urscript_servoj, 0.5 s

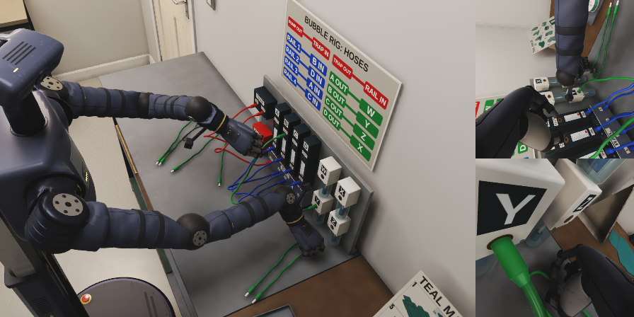R joints 53 1 -28 31 -15 -74 83, 705 -244 7, 0 -1 -100, 48 -88 0, 0, tips 19 36 107, 23 52 108, 6 44 64, -10 41 57, -22 41 52. L joints 58 17 -54 104 31 -70 -28, 612 -22 286, 72 15 -68, -21 98 0, 11, tips 15 -28 124, 15 -66 125, 6 -43 74, -10 -40 66, -21 -39 59. Torso joints 790. Base. Camera 230 -844 1157, 26 66 -71, 93 -36 0
servoj([0.9275, 0.0149, -0.4819, 0.5436, -0.2596, -1.2946, 1.4460]) # right
rq_move(255) # right
set_thumb([0.019, 0.036, 0.107]) # right
set_index([0.023, 0.052, 0.108]) # right
set_middle([0.006, 0.044, 0.064]) # right
set_ring([-0.010, 0.041, 0.057]) # right
set_little([-0.022, 0.041, 0.052]) # right
servoj([1.0082, 0.2988, -0.9486, 1.8122, 0.5372, -1.2248, -0.4846]) # left
rq_move(225) # left
set_thumb([0.015, -0.028, 0.124]) # left
set_index([0.015, -0.066, 0.125]) # left
set_middle([0.006, -0.043, 0.074]) # left
set_ring([-0.010, -0.040, 0.066]) # left
set_little([-0.021, -0.039, 0.059]) # left
set_torso([0.790])
set_base([0.000, 0.000, 0.0000])

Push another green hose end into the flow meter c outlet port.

servoj([0.9131, 0.0336, -0.4732, 0.6436, -0.2534, -1.3672, 1.4123]) # right
rq_move(254) # right
set_thumb([0.018, 0.043, 0.103]) # right
set_index([0.021, 0.045, 0.104]) # right
set_middle([0.006, 0.045, 0.063]) # right
set_ring([-0.011, 0.043, 0.056]) # right
set_little([-0.021, 0.041, 0.051]) # right
set_thumb([0.015, -0.028, 0.125]) # left
set_middle([0.006, -0.044, 0.074]) # left
set_little([-0.022, -0.040, 0.058]) # left
set_base([0.000, 0.000, -0.0002])
